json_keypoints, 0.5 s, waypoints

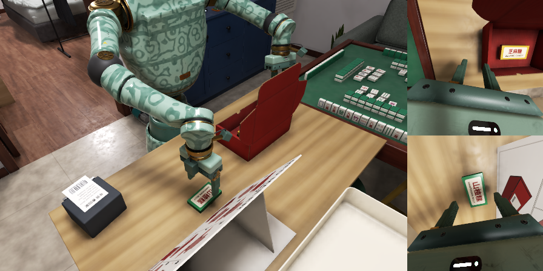R 617 -326 852, 1 1 -100, 100 8 1, 82. L 519 165 912, 20 -15 -97, -24 -97 10, 36. Base. Camera 995 -633 1442, -58 49 -65, 68 73 -5
{"right": {"points": [616.4, -326.8, 971.6, 566.2, -330.0, 851.2, 668.3, -322.0, 852.0]}, "left": {"points": [495.0, 182.7, 1028.0, 512.6, 138.0, 914.5, 526.0, 192.1, 909.1]}, "base": [0.0, 0.0, 0.000]}

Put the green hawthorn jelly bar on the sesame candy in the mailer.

{"right": {"points": [618.1, -326.2, 917.9, 571.9, -329.2, 797.5, 666.4, -321.8, 798.3]}, "left": {"points": [495.4, 182.7, 1027.6, 513.0, 138.1, 914.1, 526.4, 192.2, 908.8]}}
